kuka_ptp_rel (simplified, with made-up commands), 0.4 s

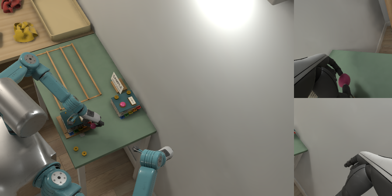R joints 74 83 -51 115 -107 77 -144, 468 -413 334, 0 0 -100, 100 -9 0, 72, tips 15 -12 123, 16 106 124, 6 44 74. L joints 81 29 -107 107 37 -46 57, 447 23 78, 1 0 -100, -72 69 -1, 16, tips 17 -25 106, 18 -67 108, 7 -45 65. Torso joints 332. Base. Camera -103 -664 1665, 47 33 -82, 70 -70 12

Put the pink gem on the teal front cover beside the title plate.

R: GRIP(71.5)
L: PTP_REL {A1 3.79, A2 16.49, A3 -4.35, A4 13.97, A5 -0.22, A6 4.55, A7 -6.15}
L: GRIP(11.2)
